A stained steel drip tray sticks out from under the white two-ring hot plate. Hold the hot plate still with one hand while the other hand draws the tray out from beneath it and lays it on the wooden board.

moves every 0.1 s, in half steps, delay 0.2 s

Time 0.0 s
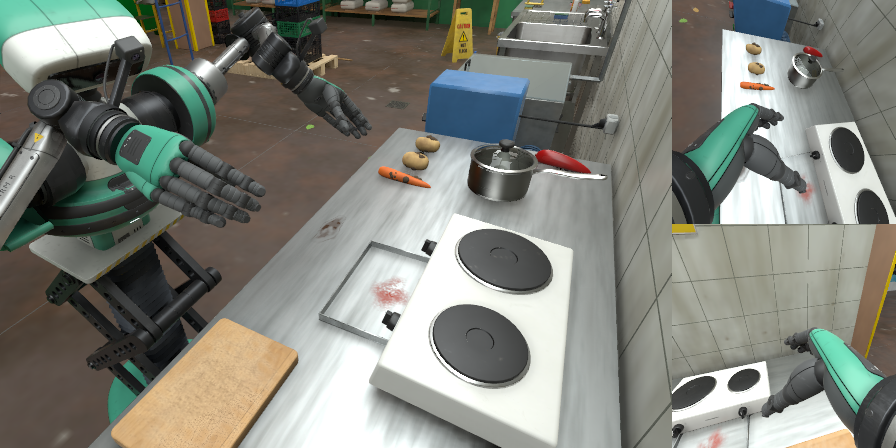C536 R471567360575564516546467418096t515488623i521606624m504606625r487607622l472604602e379599322 L510592459557561444458463417096t515512623i521394624m504394625r487393622l472396602e447560544

hold
R499492502e506504505 L499492502e493486499
R496476502e519508515 L499478502e483458499
R496460502e522502523 L497460500498500499500e475430496
R497450500498500499500e521492528 L496450502e472416493
R497446500e523486529 L496444502e472414490
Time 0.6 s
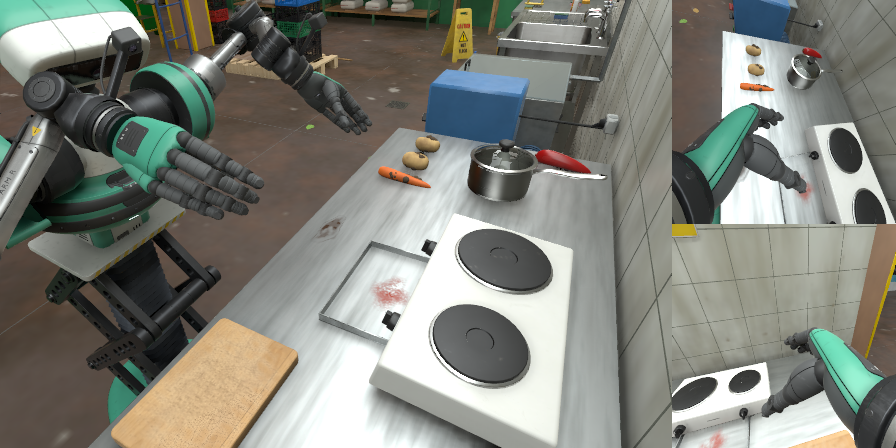C536 R470564360575564517546467418096t515488623i521606624m504606625r487607622l472604602e381600323 L510588460557560444458463417096t515512623i521394624m504394625r487393622l472396602e446556544

R500452500e521484528 L497450500e478424490
R503462500e514484524 L503460500e485434490
R504466498e511486524 L504466498e488438490
R503470500e511490527 L501470498e489440491
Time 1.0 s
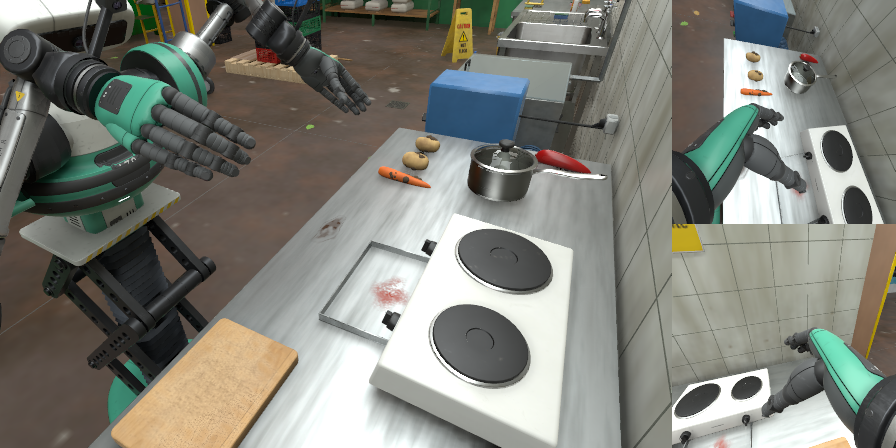C536 R470552360576563516546466418096t515488623i521606624m504606625r487607622l472604602e386597329 L509576460557560444458463417096t515512623i521394624m504394625r487393622l472396602e440538542

R503480500502500501500e509500530 L500480500502500501500e492446491
R501494498e511512524 Le496468492
hold
L501502498
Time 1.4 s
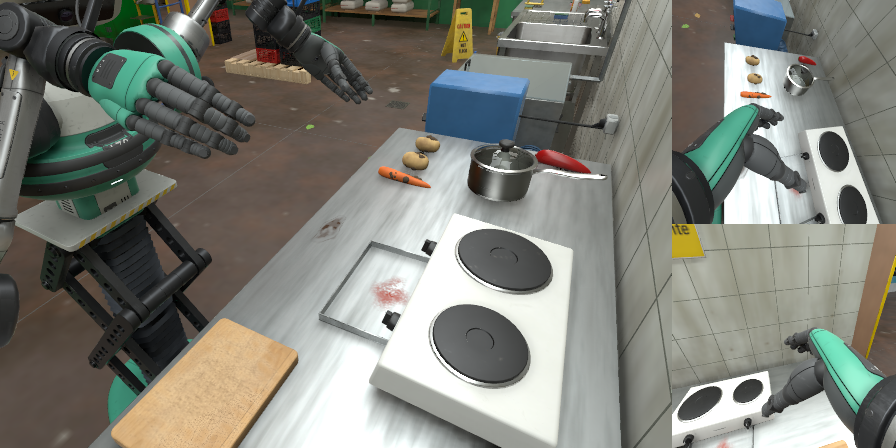C536 R470547360575564517546467418096t515488623i521606624m504606625r487607622l472604602e389595335 L510571460557561444458463417096t515512623i521394624m504394625r487393622l472396602e437525540

hold
hold
Lt502499500i500499499
Lt527482502i501494497m500494499r500498500
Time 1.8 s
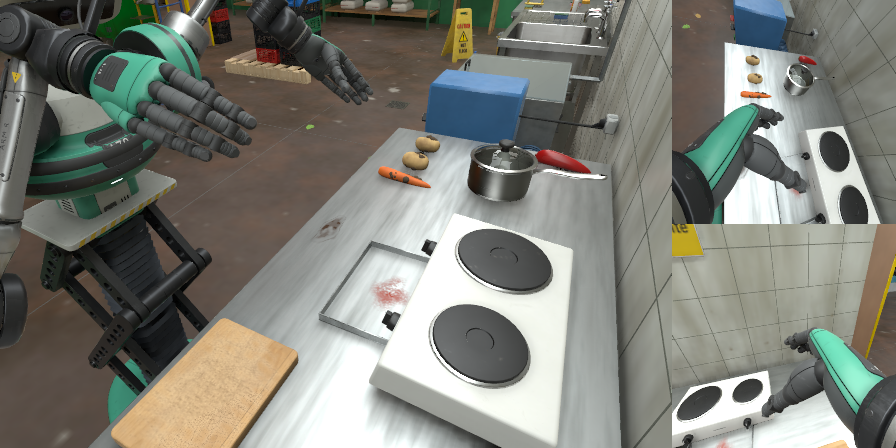C536 R471547360575564517546467418096t515488623i521606624m504606625r487607622l472604602e390596337 L510572459557561444458463417096t515512623i521394624m504394625r487393622l472396602e437524540

Lt554452492i503477488m500480496r499489496l498497498
Lt555425473i504470481m500467488r497476488l495493495
Lt522413456i504475480m500467484r496474484l491486489
Lt487431460m501480486r496476481l491485486
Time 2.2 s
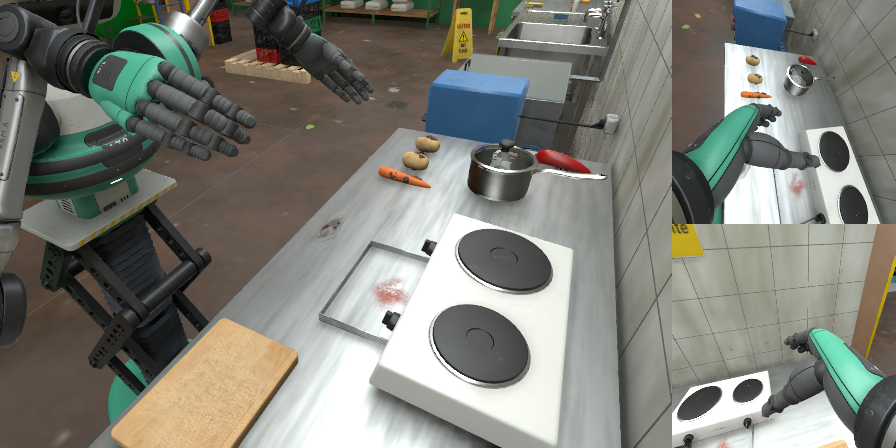C536 R471547360575564517546467418096t515488623i521606624m504606625r487607622l472604602e390596337 L510572459557561444458463417087t560481621i523378616m504379623r487385619l471395602e437524540

Lm501490491l493489489
Lt484485492i501495495m500493492r499492493
Lt492495498
Lm500497497l500500499
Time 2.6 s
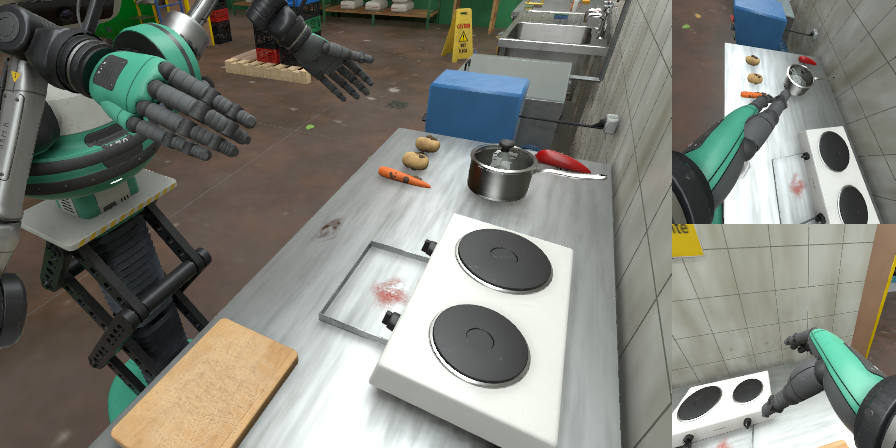C536 R471547360575564517546467418096t515488623i521606624m504606625r487607622l472604602e390596337 L510572460557561444458463417029t561400576i526360600m505351606r482357599l461381590e437524540

Ri501500500r500495501 Lt498499499
Rm501500500r500472499l501485506 Lr500499499
Ri502500500m502500500r501440477l505454502
Rr502443452l507438477 Lr500499498l499495494
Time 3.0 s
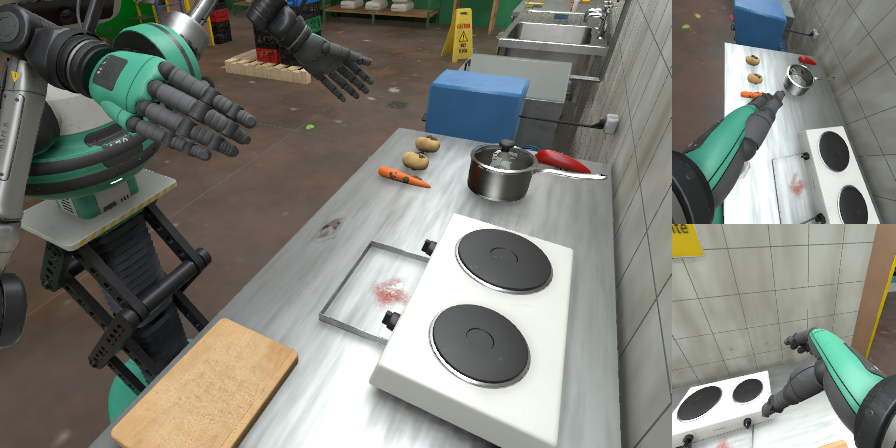C536 R471547360575564517546467418096t515488623i522605624m504606625r487603622l472604603e390596337 L510572459557561444458463417030t555396575i527356597m504347602r482355597l461382591e437524540

Rr506470449l506455454
Rr502494471l504484459
Rr500499493 Lr500499498
Rr500500497l501500495 Lr500499498
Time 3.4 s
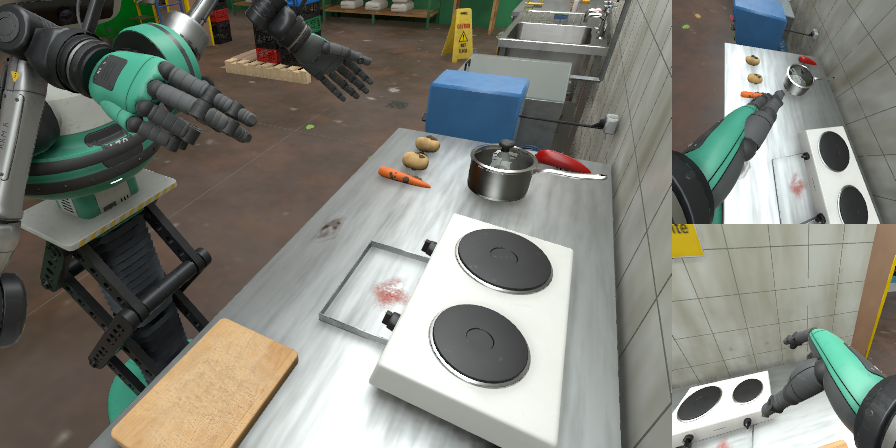C536 R471547360575564517546467418096t515488623i523606624m506606625r490540572l478537571e390596337 L510572459557561444458463417030t555396574i527356597m504347602r482356599l461380589e437524540

R502506504t500504501i500493501m500496500l501501498 L501502508496504502500r500498497
R509524515496500502500t500510501i500487501m500490500 L501508524485516506500r500498497
R516540528492500504500t500511501i500486500m500488500 L503516528477526507500
R520548539491498505500t500513500i501489500m500488500 L502524510475536506500e494622565
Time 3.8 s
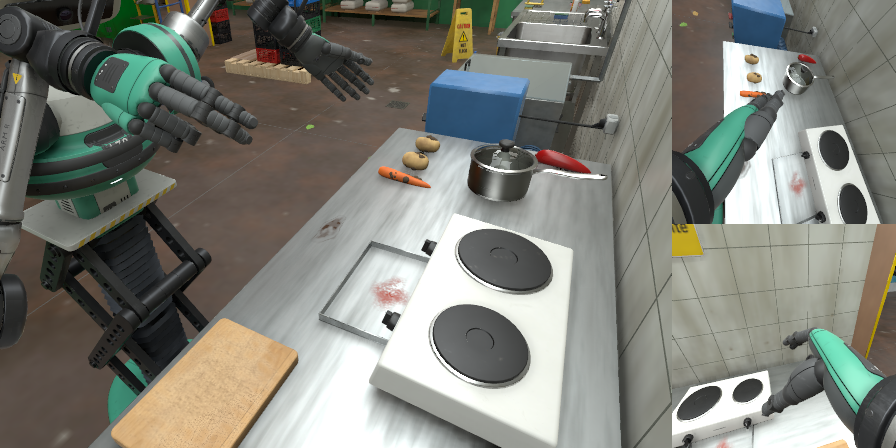C536 R471549360575564516546467418096t515490624i523600625m506604625r490540567l479539560e390596337 L510572460554560441456460419030t555396574i527356597m504347602r483357601l461380589e437526541

R521552538489498507500t500512500i501488500m500488500 L502530488475542503500e483582540
R524560534489498507500t500512500i500487500m500488500 L504536470474546497500e473536524
R526570538488498506500t500512500i500495500m501488500 L509546453474552487500e483514512
R528576545487498507500t500504500i500496500m501495500 L518562453476554476500
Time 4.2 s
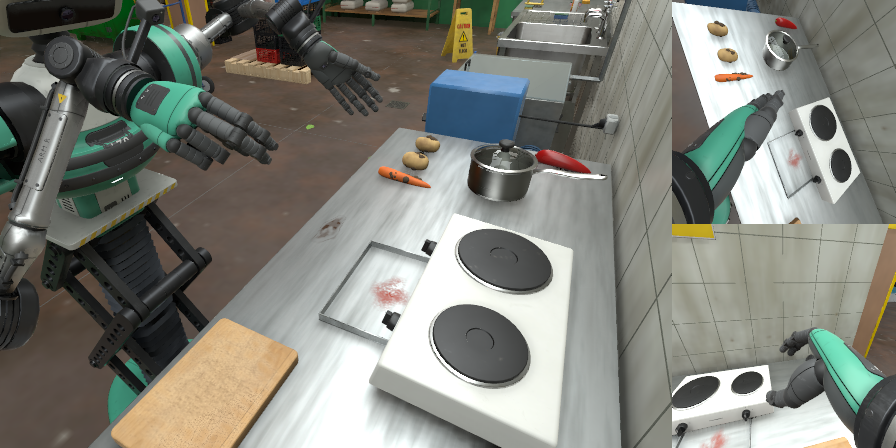C536 R476560368572568512549462421064t515507624i524583625m506587625r491540566l479539560e389600339 L510577460531547418437445445030t555396574i527356597m505347602r483358601l461380588e435549555

R528578551487496507500t500503500m500495500 L526576464483548463500
R530580552487496507500t500503500 L529588477495540455500
R528580551487496507500t500508499i499496499m500495499r500500499l500500499 L525590482509534448500
R527580550485496506500t500501500i500499500m500499500l500499500e508518519 L523584475520528447500
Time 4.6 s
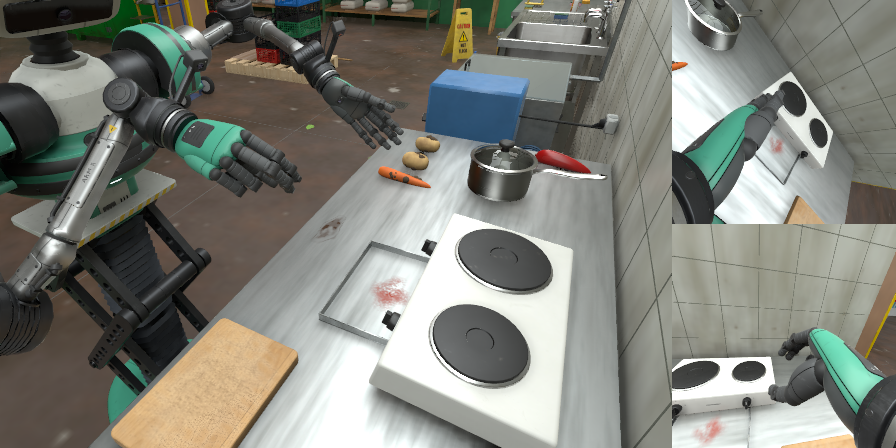C536 R481577378568573506552457426048t515514624i524577625m506578625r491540566l479539560e390605342 L513590449505531405412456482030t555396574i527356597m505347602r483358601l461379588e435554557

R527580550486496504500t499500500e509516520 L527576457529524449500
R525580548486496504500t500498500e510518526 L534564442535520454500
R527580550485496506500e510518529 L538554430539516462500
R527582550485496506500l500501500e513518531 L541546423542514467500
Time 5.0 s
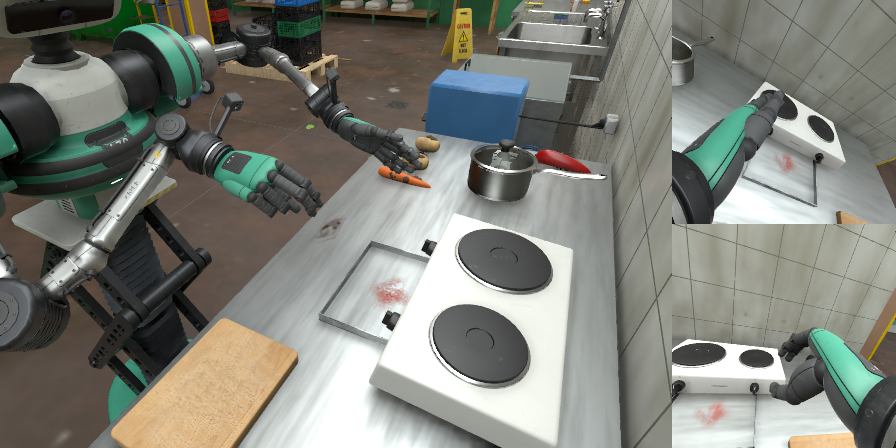C536 R488595388565576500556452433044t515518624i524576625m506576625r491540566l479538560e392609347 L518608441498545411400495500030t555396574i527356597m505347602r483358601l461379588e444570553

R525582551485496506500e515518533 L542544416544514471500e562570416
R524580550483496505500e515516535 L542544413547514476500
R524578550485494503500e517514537 L545542413550514479500
R524580550485494503500e517514539 L548548415553514481500
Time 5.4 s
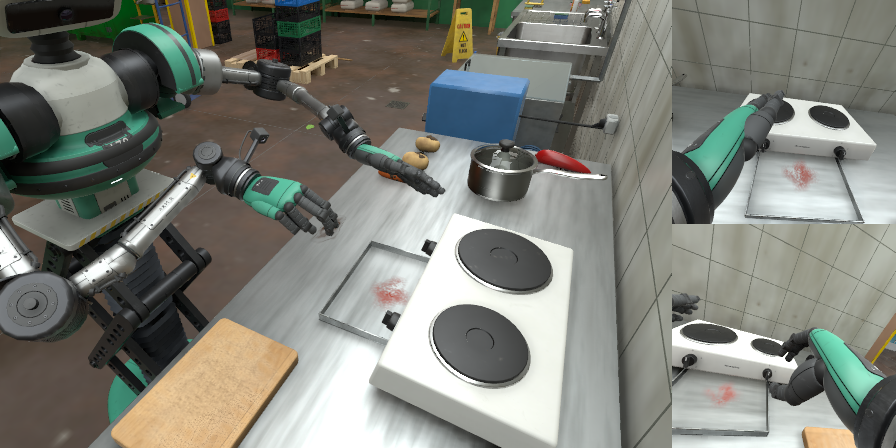C536 R494613399561579492560447441044t515517624i524576625m506576625r491540566l479539560e395613354 L526620424501570428403518516030t555396574i527356597m505347602r483358601l461379588e456589539

R525582551483496505500e518514545 L550554419557512484500
R524576550485496503500e518510548 L549552424557512484500
R519570546485494503500e516510544 L546550430554514484500
R516560538487494503500e513508538 L539542436545514485500
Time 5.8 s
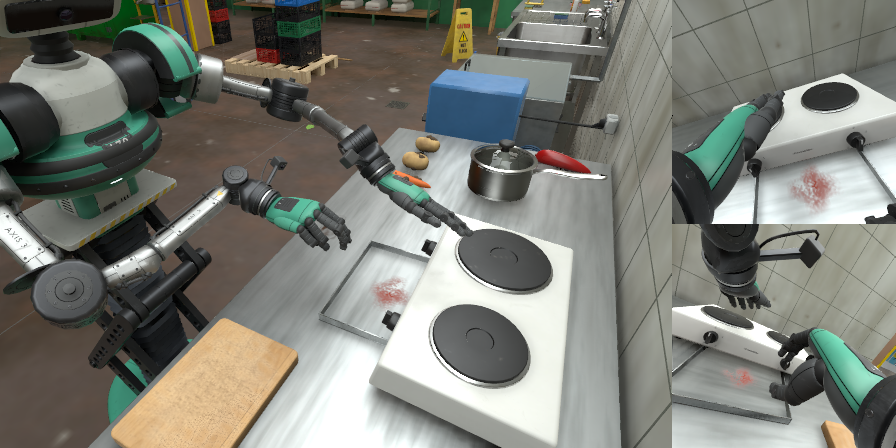C536 R499631410559579484564442450044t515517624i524576625m506576625r491540566l479539560e399616364 L536631406505592461409520536030t555396574i527356597m505347602r483358601l461379588e469594513

R510546529492496501500e509506530 L526528442533512488500
R506528518494498501500 L515512458522506492500
R502512510 L507506485
hold
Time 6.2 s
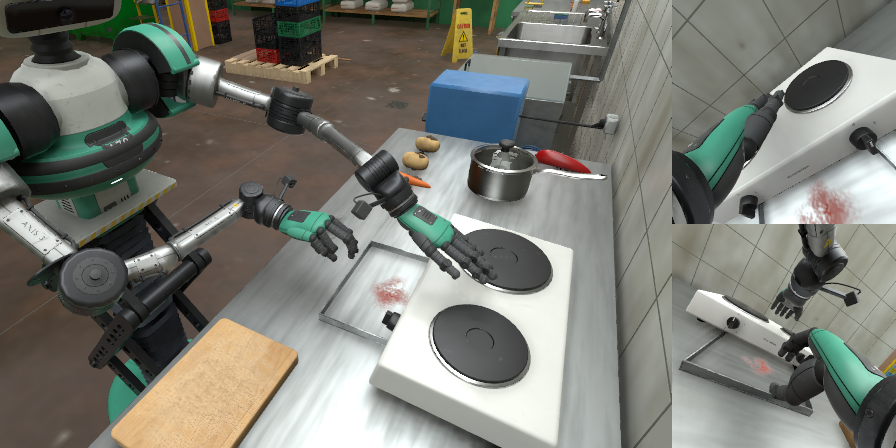C536 R503643417559578479566439457044t515517624i524576625m506576625r491540566l479539560e402618372 L543638392512599489416516552030t555396574i527356597m505347602r483358601l461379588e473591486

L501504506500500500500
hold
L500502500
hold
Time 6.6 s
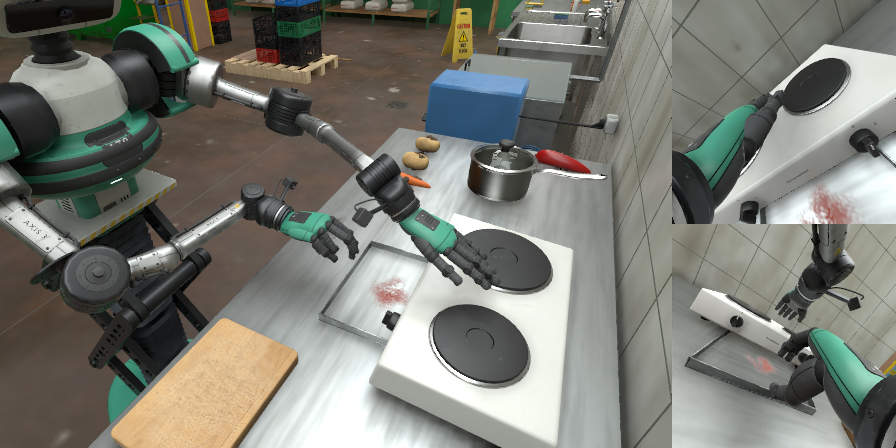C536 R503644418559578479567439458044t515517624i524576625m506576625r491540566l479539560e402618374 L544639392513599492416516553030t555396574i527356597m505347602r483358601l461379588e473590482

Rt500502500i500498500m500498500
R502508501t500505500i500495500m500495500 L504508498
R506520502i500495500m500495500 L511518493l500501500
R509534502t500504500i500495500m500495500 L513528490
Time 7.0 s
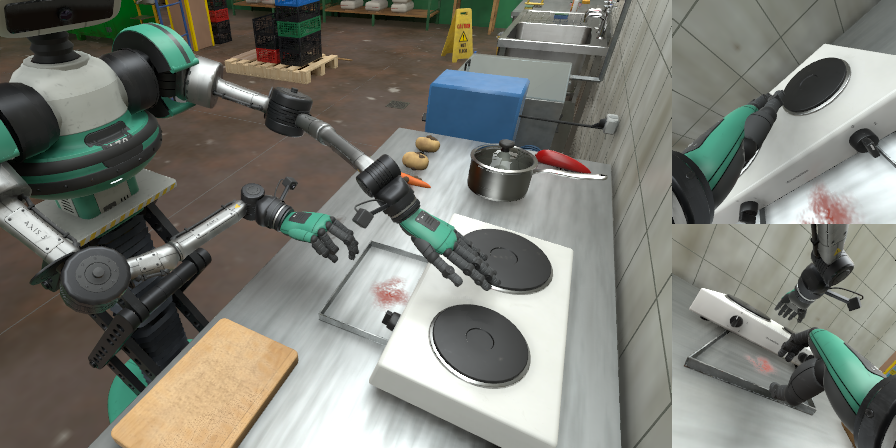C536 R503644418559578479567439457042t515518624i524575625m506575625r491540566l479539560e402618373 L544639391513599492416516552030t555396574i527356597m505347602r483358601l461379587e473590482

R509542502t500503500i500495500m500495500 L514532488
R506542502t500503500i500495500m500495500 L510532490l499496495
R503538503t500503500i500495500m500495500 L508530493
R502532501t500503500i500495500m500495500 L504524498
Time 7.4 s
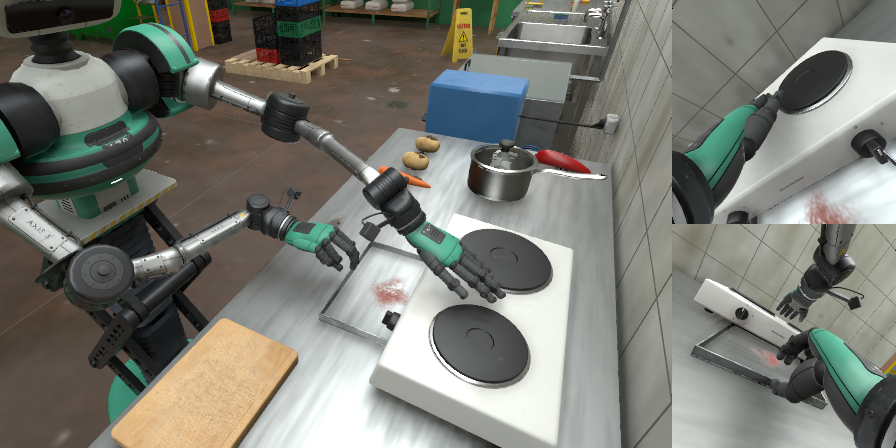C536 R505652418558578479567439457030t515523624i524568625m506568625r491540566l479539560e402620376 L547645389513599492416515552030t555396574i527356597m505347602r483358601l461382591e471591476

R502524501t500504500i500495500m500495500 L501518498
R500516500t499502501i500495500m500495500 L500518500
R501514498t499500501i500495500m500495500 L500522500l499498497
R503512497t499499502i500495500m500495500 L501526498
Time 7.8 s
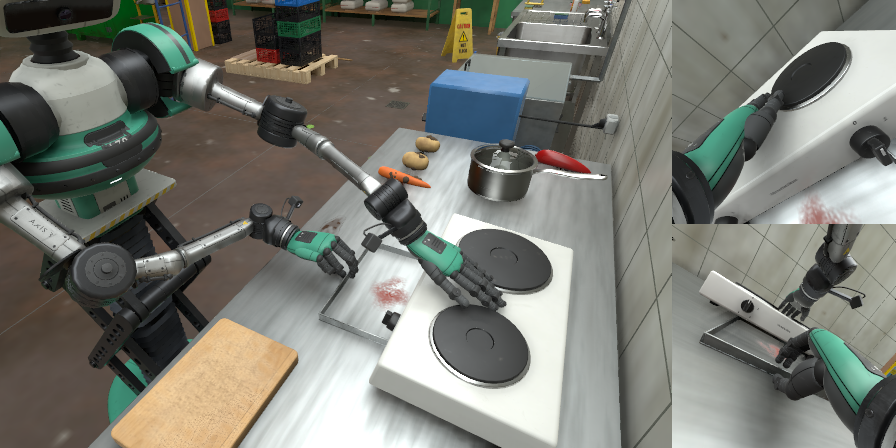C536 R505658419559578479566439458015t516532623i524562625m506562625r491540566l479539560e401621379 L548650389514599491416516552030t555396574i526355595m505347602r483358601l461379587e470593473

Rt499499502i500494500m500497500 L500530500r499498497l499499498
R504512495t499499501i500499499m500500499e504496498 L499532502i502503503r499498497l499500498
Rt499500501i499500499 L500534503i503503504r499498497l499500499
R504512498t498500501 L500532503t499500500i504504505m500502502r500498497l499501499
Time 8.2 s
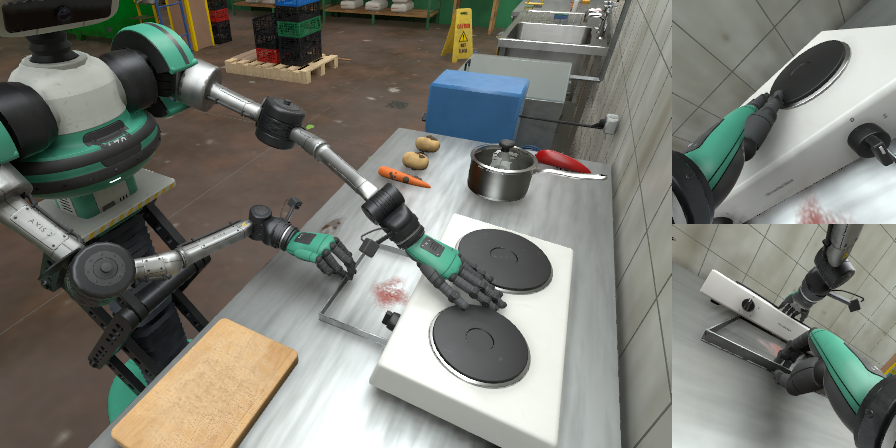C536 R505659419559578479566438458005t517538623i525558626m506559626r491540566l479539560e401621379 L548651388517598490417520551031t555396574i524354594m505345600r483356599l460376584e469594472

R504512498 Lt499500501i505505505m500502503r500498497l500503502
Rt499499500i499496499m500497499 L497528503t501501501i505505505m500503504r500499497l499502500
Rt501512495i498488496m499489495r499500498l500500498 Lr499499496l500503501
R497506497t503524487i497481492m499483491r500500497 Lt499500502i506504505m499503503r499498495l499501499
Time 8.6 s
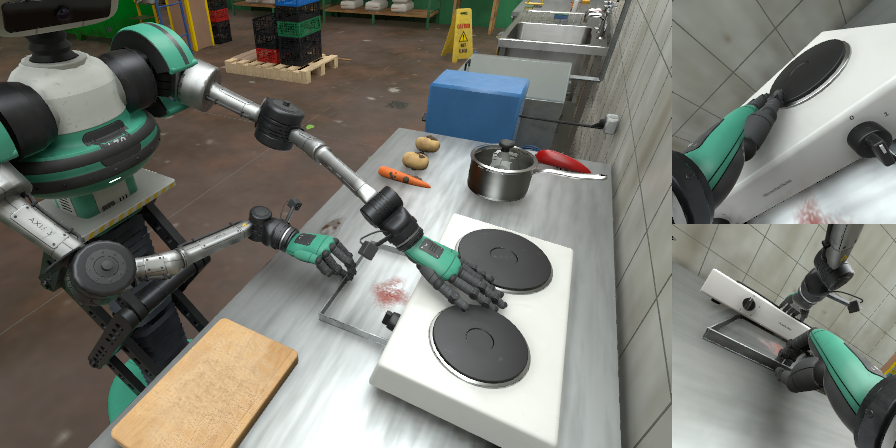C536 R505659419559578479566438458003t516543623i524560626m506560626r491540566l479539560e402621379 L549652388519598489417522551030t556396573i524356596m505345600r483355597l460375583e469594472

R483500502t504529483i496479491m499481490r500500497l501500497 Li506505505m499503504r500500498l499501499
R469498506500496500500t503527484i496479490r500500497 Lt498501503i506505505m499505505r500502503l499502501
R458498510500492500500t504525486m500480489r500500497l501501498 Li506505506m499505506r501504506l499502502
R455496515500490500500r500500497l500500498 Lt498501504i507505506l499502504
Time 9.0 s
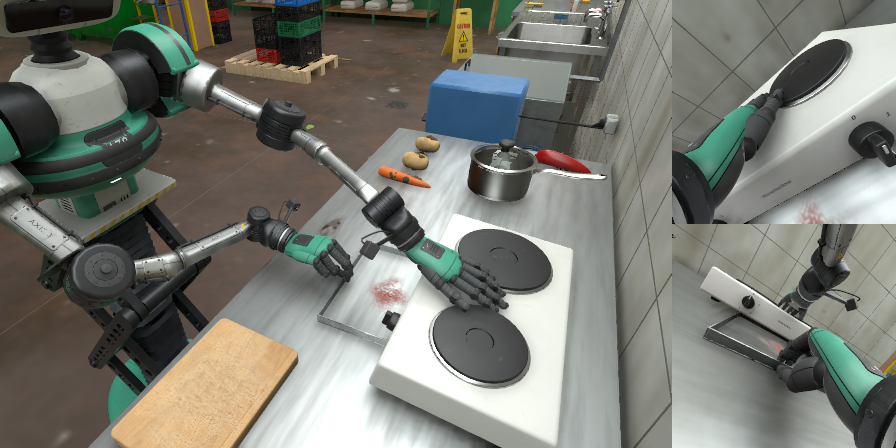C536 R502660419558578479567439458000t514547620i520558625m502559625r490540563l479539557e401621378 L549652388518598487417522551031t556395572i525356595m505344598r482354593l460375579e469595473

R450496521501488498500t509523487i504478490m504479488r500500497l500500498 L495524503i507506506m499506507r500501502l499502504
R446498523501486498500e477506468 Li508505505m499507508r500501502l499503504
R442498525500486500500t508522487i502477490m500479487r500501498l500501498e477504468 Lt499502503i508505505r500500501l500503504
R437496524500486500500e473506470 Lm499507508r500501502l500503504
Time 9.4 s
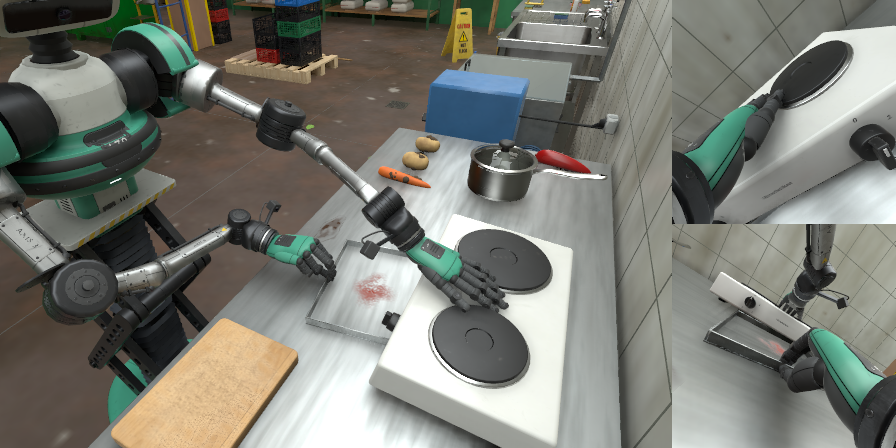C536 R493660420560578483569438463000t513548620i519559625m506559626r490540559l479540554e395624372 L549652388518598487417522551030t556396574i525357597m504345600r482355596l459375581e469595473

R433496523500486500500e469508472 Lt498501503m499507508l500503504
R443498513500490500500t505523487i497480490r499501499l500501498e475506477 Lt499500501m499507507l500503504
R461498507500494500500 Lt499499499r500500501
R480498502 L494520501t500499498m499508508l500503504
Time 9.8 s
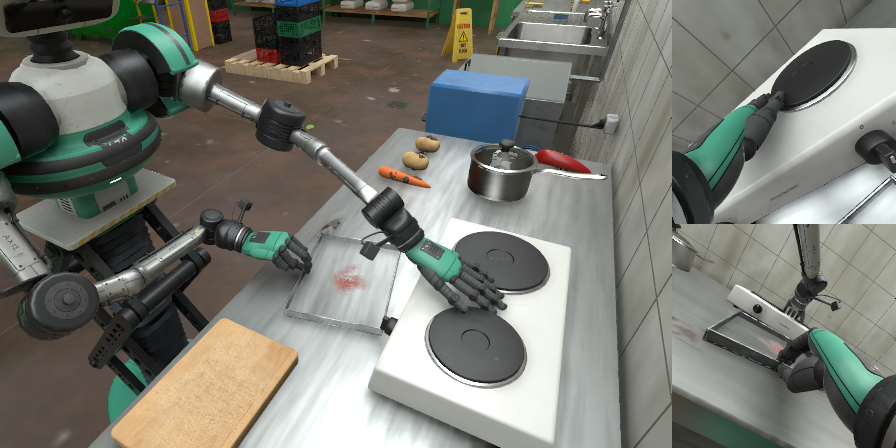C536 R479660425561578489573439470000t515547620i523558625m507558626r490541558l479541553e390625365 L549653388517598488417521551031t555397577i527357597m505345600r482354597l460377583e469595472

Ri497480491r500501499 Lm499508509
Ll501503504
Li505503503m498508509r500501501l501503504
Lr500500499
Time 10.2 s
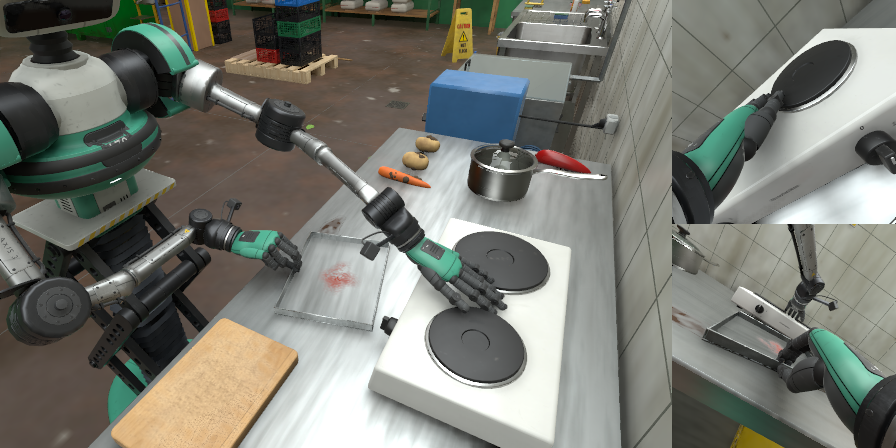C536 R475659426561578490574439471000t515547620i524558625m507558626r490542556l478542551e387625363 L549653388518598488417521551030t555396575i527358598m505346601r482355598l459377584e469595472

R497492497500494497500 Lr500501500
R490484497500490497500t506523488m498479487r500501499 Li505502502m498509509r500499498l501503504
R487476494498492493500 Lr500499498
R486464489497498487500 Li505502501r500499497l501502503
R487456484497502485500 Lr500499497l501505505
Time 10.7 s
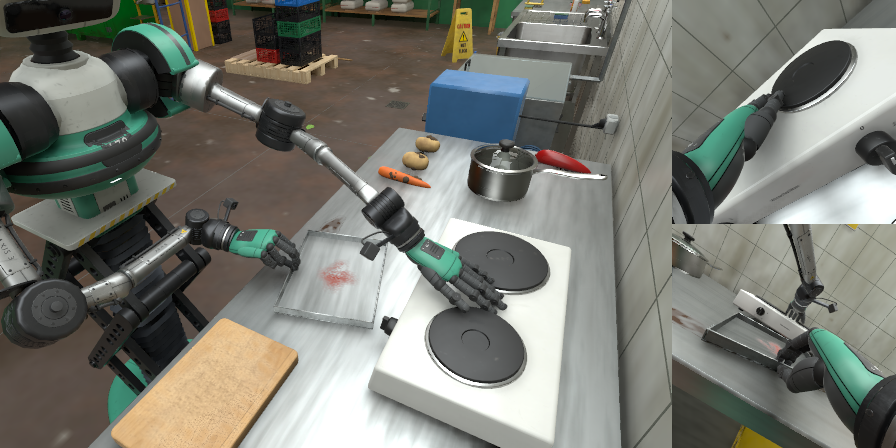C536 R473658426562578492574438474000t515547621i525558625m507558626r490542556l478542551e386625361 L549653388518598489417521551029t555396575i527358598m505346602r482356599l460377585e469595472

R487454482495502483500e495490481 Li505501501r500499497
R488462483497502485500e495488481 Li505501501r500499496
R493470484497502487500e494492485 Lr500498495l501502502
R496482489 Li504501500r500498495
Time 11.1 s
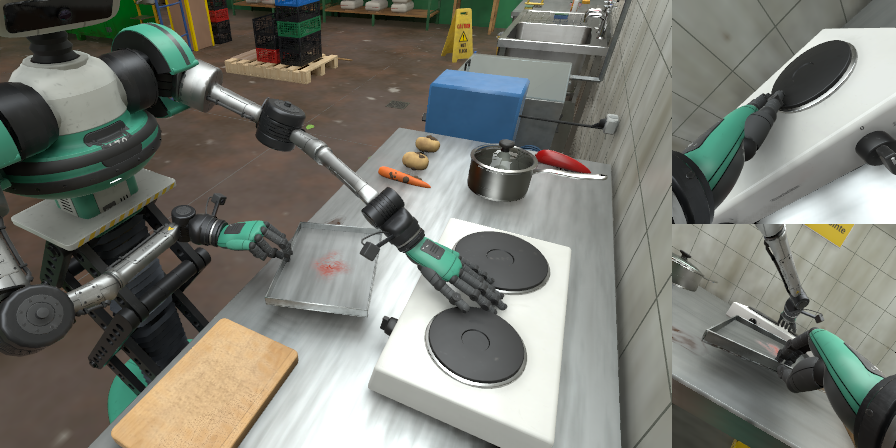C536 R470649424569572491568431476000t515546621i525558625m506558626r490543556l478542551e384623356 L549653388518598489417521551029t555396575i527358598m505346602r482356599l460377586e469595472

R499494494498500496500 Li504500500r500500501
Li504501501r500500502
R504500498t507523487i495479490m499479486 Lm498510510r500502503l501503504
R504500498500500497500 Li504501501
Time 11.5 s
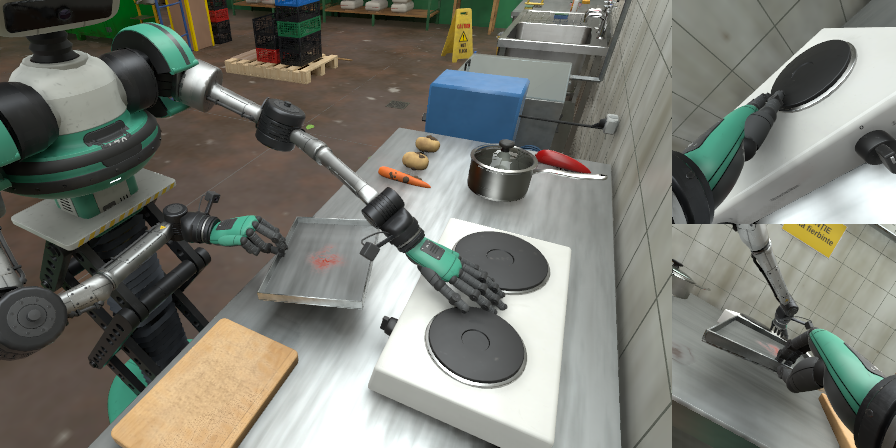C536 R468644422572568489565428476000t515546621i525558625m506558626r490543556l478542551e383622354 L549653388518598489417521551030t555396575i527357597m505346601r482354594l460377584e469595472

hold
R497500495500502497500 Lm498510511l501503503
R486502492500504497500 Lm498511511l501502502
R474504481500506500500t508525487i503478490m500482488 Ll501503503
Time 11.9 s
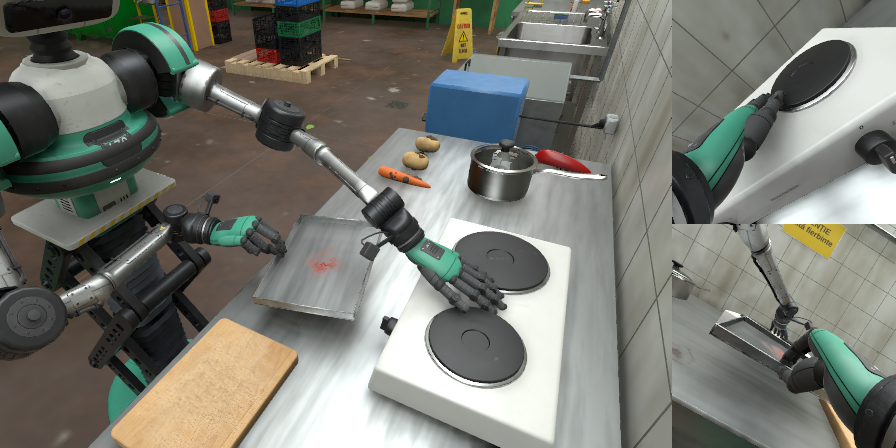C536 R468645422573568489564427476000t514545621i516558625m505556625r490543556l478542551e383622354 L549653388518598489417521551030t555396575i527357597m504346601r482355597l460376585e469595472

R464506471502510501500 Li504500500l502504504
R459504459502514501500e471500482
R456502449500516503500t499526486i493481491m498483488e469496475
R458502443500516503500i492484492m497482487e464494471 Lm498512512l502504505
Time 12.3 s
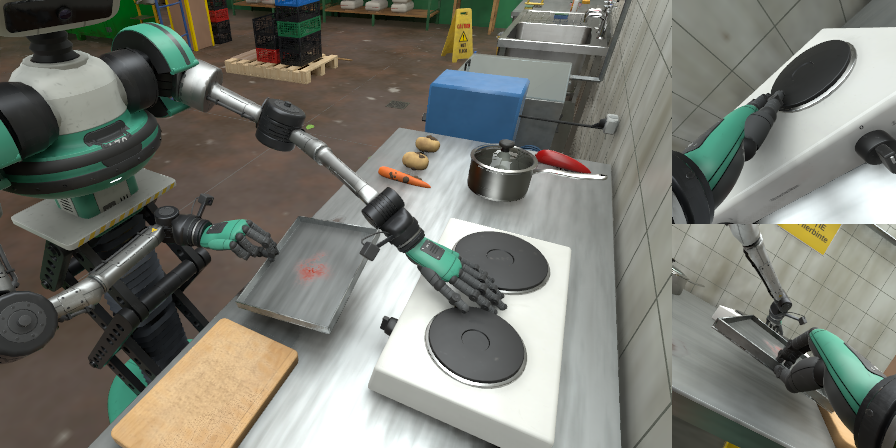C536 R462645418572569487564428472000t521544622i527557625m507555624r490543556l478542551e379623353 L549653388518598489417521551030t555396575i527357597m504346601r482355597l460377584e469595472

R459500439502516501500e460490470
R463498437502516501500i497480490e460486470
R465496436500516503500e461484471
R466496437500518503500m498485490e461484471 Lm498512512
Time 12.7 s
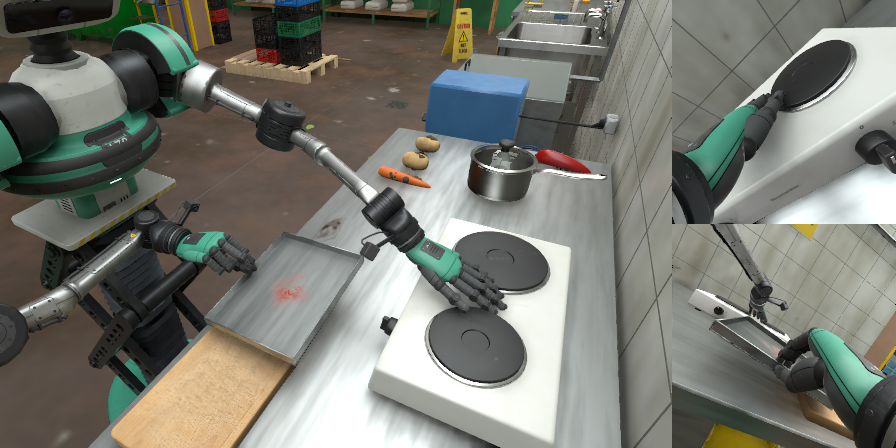C536 R452646406568571480562430464000t520544622i524558625m507556624r490543556l478542551e371621346 L549653388518598489417521551030t555396575i527357597m504346601r482355597l460377585e469595472

R467496435500518503500t496527486i491483492m498486491e463480473
R467496435500516503500
R467496435500516503500
R467496435500516503500i493481491m500482489 Lm498513513
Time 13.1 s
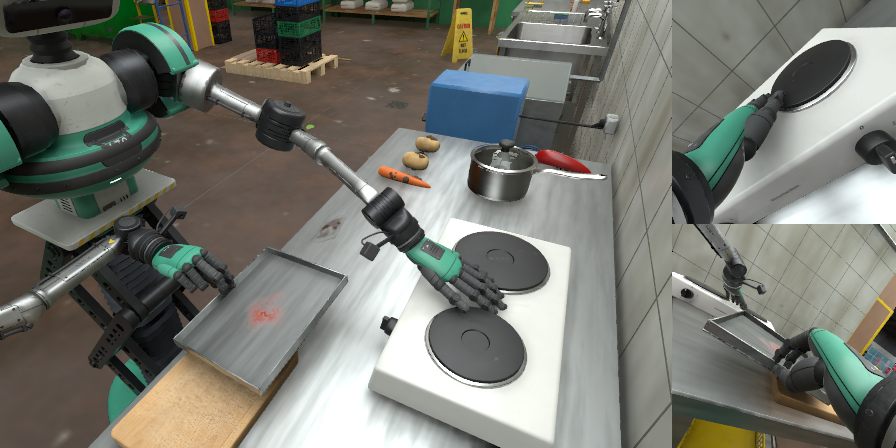C536 R444645392562573473559433455000t521543622i529556625m506556624r490543556l478542551e362617340 L549653388518598489417521551030t555396575i527357597m504346601r482355597l460377585e469595472

R466498437500516503500
R465502438499514502500e462468477 Li503500499
R464510443499510502500e460464476
R470516451498506499500e461466481
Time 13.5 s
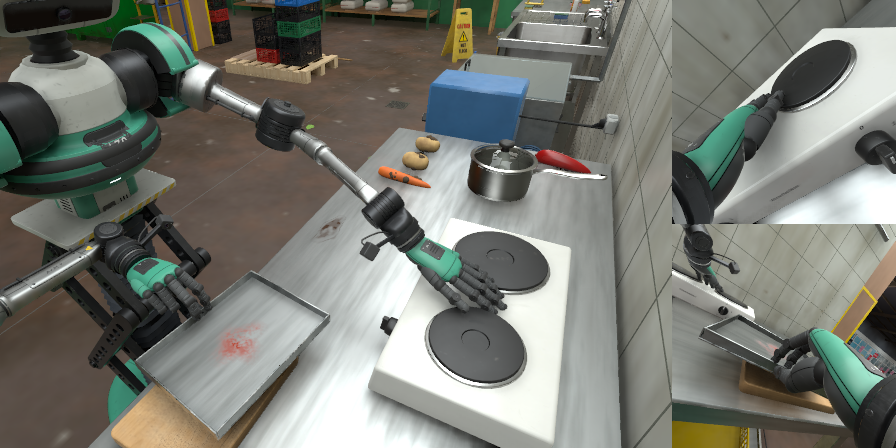C536 R435644378557576467556435448000t519543622i531555625m505557625r490543556l478542551e352611334 L549653388518598489417521551030t555396575i527357597m504346601r482355597l460377585e469595472

R476524463 Li503500500
R483528476 Li503501501
R492526488t501527485i489482491m500481487
R501520496
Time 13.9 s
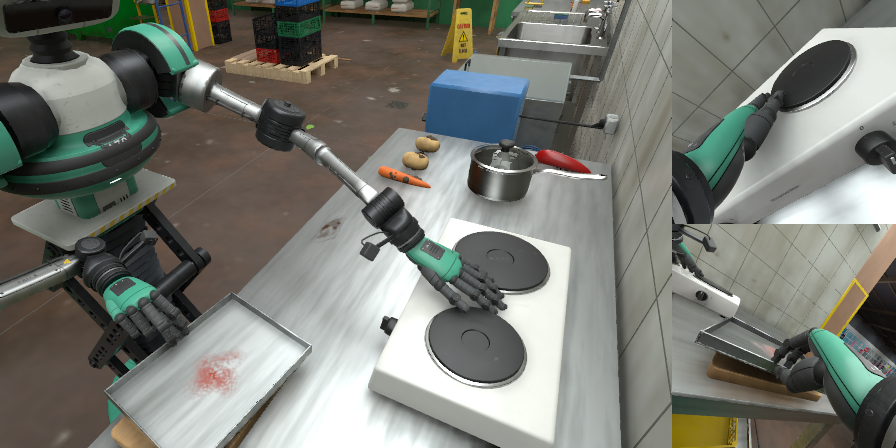C536 R428648368555576464553436445000t518543622i530555625m505557625r490543556l478542551e344604330 L549653388518598489417521551030t555396575i527357597m504346601r482355597l460377585e469595472

R504520498 Lm499514513
R503514500i489481490
R501506498
hold
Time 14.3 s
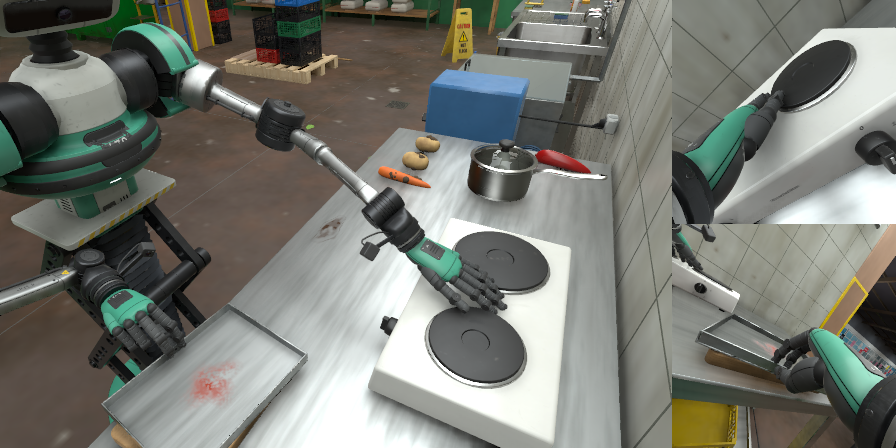C536 R427653366555576464553435445000t518543622i530555625m505557625r490543556l478542551e343604331 L549653388518598489417521551029t555396575i527357597m504346602r482355597l460377585e469595472

hold
hold
R504504498500500503500t502514494i496488495m500488494 L493514502
R504502498t500501500i500499500m500499500 L493504502
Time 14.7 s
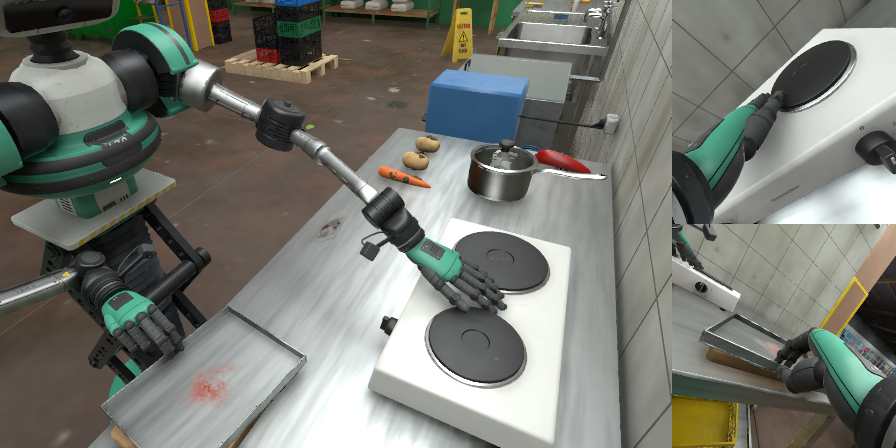C536 R426653366555575464553435445000t516544621i525556625m505558625r490543556l478542551e343604331 L549653388518598489417521551029t555396575i527358597m504347602r482355597l460377585e469595472

R503500497t500499500i501501500m500501500 L493490502i504500501
R503498497t500498500i501501500m500501500 L492476501
R501496498t500498500i500501499m500501499 L489462504i504498499l500500499
R500492500t500498500i500502499m500502499 L489450507i500499499m501508507l499497497
